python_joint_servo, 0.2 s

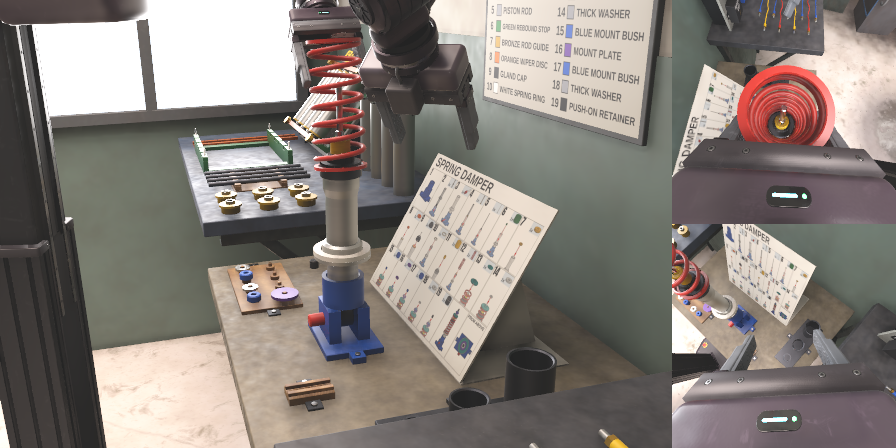R joints 103 71 -122 92 -39 25 -121, 543 -312 413, 30 51 -80, 87 -49 0, 83. L joints 77 46 -88 120 -45 -8 -99, 428 -30 453, 19 -65 -74, -96 -26 -1, 84. Torso joints 945. Base. Camera 424 -1138 575, 0 95 -31, 100 -1 -3
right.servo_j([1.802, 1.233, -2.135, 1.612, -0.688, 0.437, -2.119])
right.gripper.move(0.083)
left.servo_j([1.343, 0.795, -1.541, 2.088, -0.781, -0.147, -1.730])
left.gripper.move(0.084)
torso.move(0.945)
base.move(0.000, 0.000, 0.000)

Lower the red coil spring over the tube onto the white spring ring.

right.servo_j([1.809, 1.244, -2.134, 1.626, -0.695, 0.432, -2.121])
left.servo_j([1.264, 0.770, -1.604, 2.030, -0.708, -0.193, -1.827])
left.gripper.move(0.073)
